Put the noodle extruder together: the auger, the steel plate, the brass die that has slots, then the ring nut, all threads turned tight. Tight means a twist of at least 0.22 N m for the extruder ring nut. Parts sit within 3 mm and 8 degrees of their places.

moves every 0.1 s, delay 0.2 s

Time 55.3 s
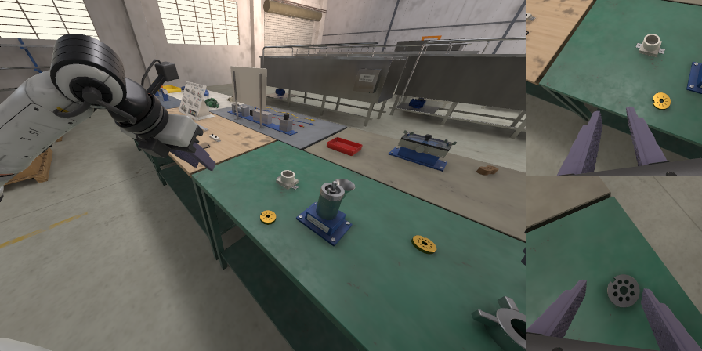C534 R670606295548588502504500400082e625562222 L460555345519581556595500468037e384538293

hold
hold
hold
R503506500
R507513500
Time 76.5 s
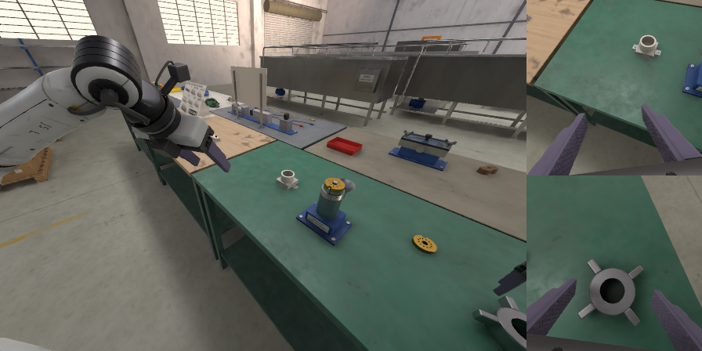C534 R627598273541591512528500404112e631548198 L464556345519581556595500468081e386533294

L499500500500500500500
hold
hold
R504510502
R508520503
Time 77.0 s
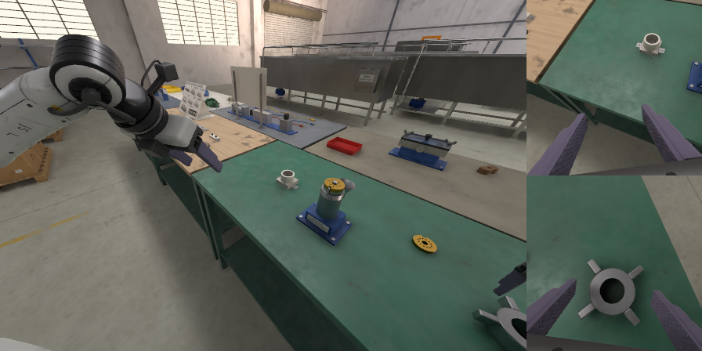C534 R627598273541591512529500404112e631548198 L460556344519581556595500468081e382534290

R507526502
R503527501
R501523501500499500500
R500516500
R499509500
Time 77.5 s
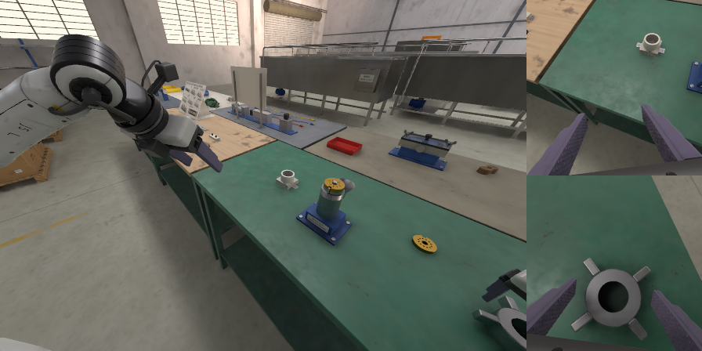C534 R630610274540591512529500404112e631550197 L460556344519581556595500468081e382534290

hold
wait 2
R501499500500500500460
R501499500500500500460
R500500500500500500460
R500500500500500500460
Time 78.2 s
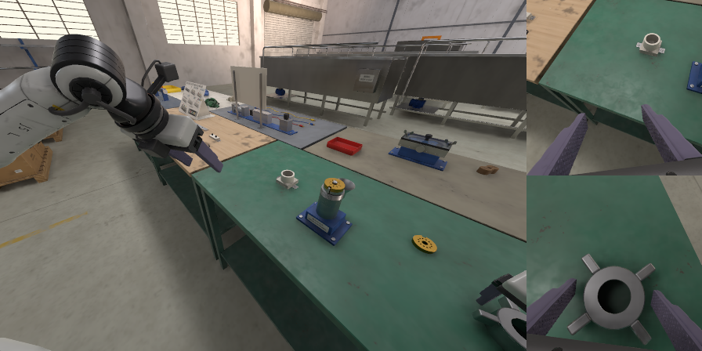C534 R630613274540591512529500404112e631552196 L460556344519581556595500468081e382534290

R500500500500500500460
R500500500500500500490
R498493501500499500490e500495503
R496481504500498500490
R490467511501493499500
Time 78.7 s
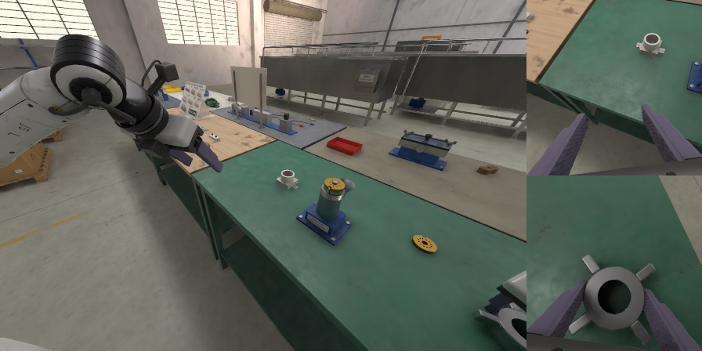C534 R630613274540591512530500404082e630552196 L460556344519581556595500468081e382534290

R478458520501486499500
R471458526500483499500
R470464527500482500500
R470470528501481500500
R470473527501481500500
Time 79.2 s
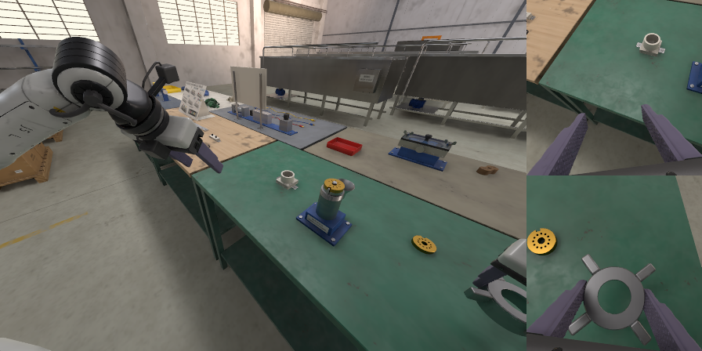C534 R619596284537591520550499413082e630551204 L460556344519581556595500468081e382534290

R470475527501481500500
R470477527500481500500e497488526
R470478527500481500500e496485526
R470479526501481500500
R469482526501481500500
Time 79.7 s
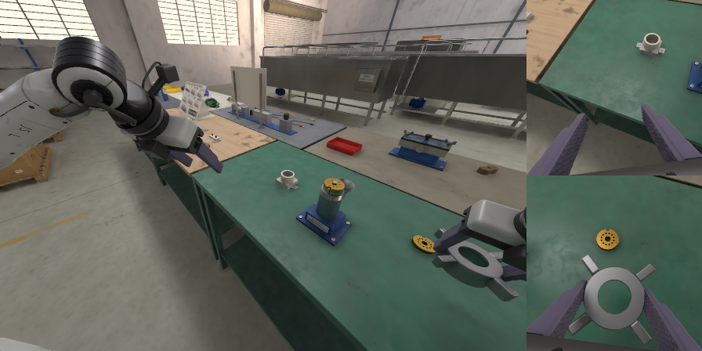C534 R603583299526591532578499437082e628549220 L460556344519581556595500468081e382534290

R469483526501482500500
R469483526501482500500
R469484525501481500500
R469485525501481500500
R470486525501481500500
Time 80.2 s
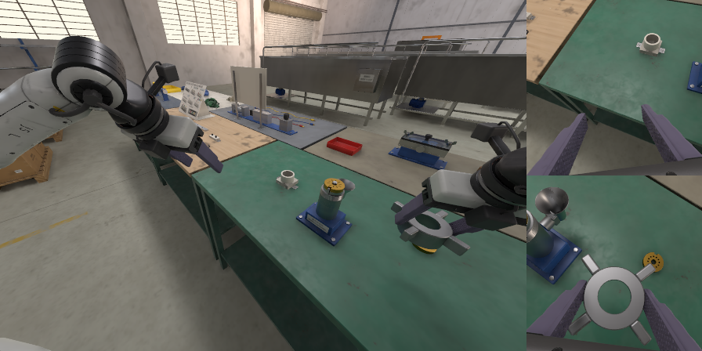C535 R586575313513591540595500469082e623546235 L460556344519581556595500468081e382534290

R470486524501481500500
R469487524501482500500
R469488524501482500500
R470489523500482500500
R475490520501485500500
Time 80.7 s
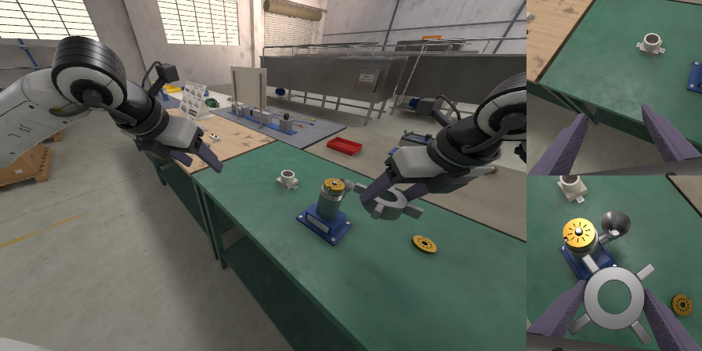C534 R569569328498591542600500506082e615543248 L460556344519581556595500468081e382534290

R482492514501489500500
R489494508501493500500
hold
hold
hold
